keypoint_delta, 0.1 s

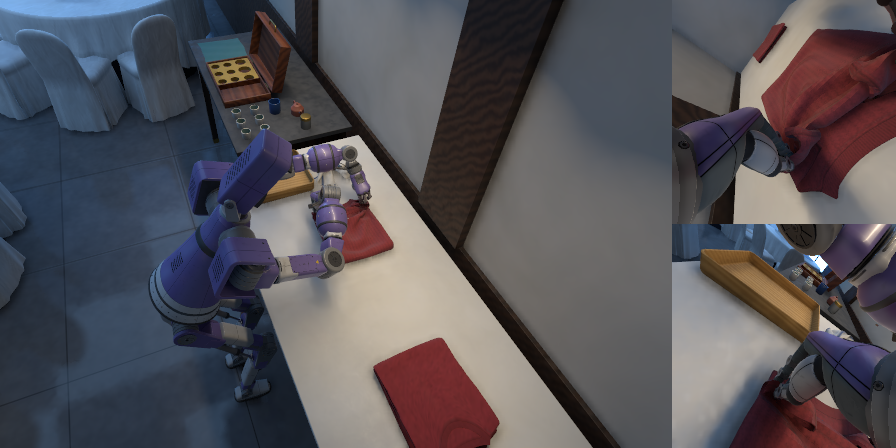R -29 1370 1286, 0 100 0, -39 0 92, 2, tips 13 34 125, 22 51 126, 1 51 126, -12 49 122. L 168 1372 1365, 22 97 9, -38 0 92, 0, tips 16 -39 125, 21 -52 126, 7 -52 126, -13 -47 122. Base. Camera 1416, 3 75 66, 100 -4 0

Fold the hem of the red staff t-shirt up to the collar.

R500500500498500504502500496t506534484i497482491m503492495r499504500 L500500500t504468483i498519491m498509494r500494500 B500500500
